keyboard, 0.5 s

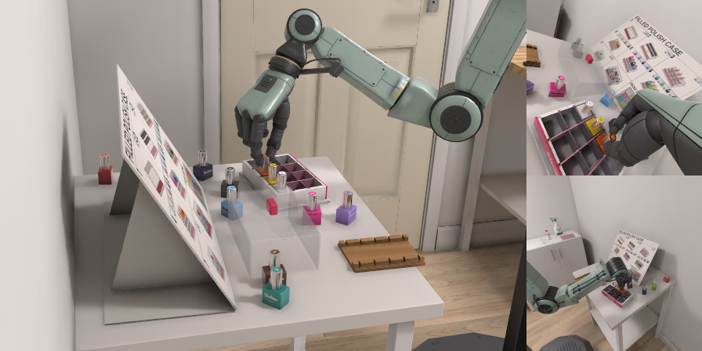R 13 561 1314, -2 100 0, -67 -2 -75, 3, tips 19 41 148, 21 72 150, 8 54 76, -13 51 67. Base. Camera 632, 1 42 91, 100 -2 0

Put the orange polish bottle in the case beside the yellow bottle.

> f2 x2 thumb -1 -9 3 index -1 7 3
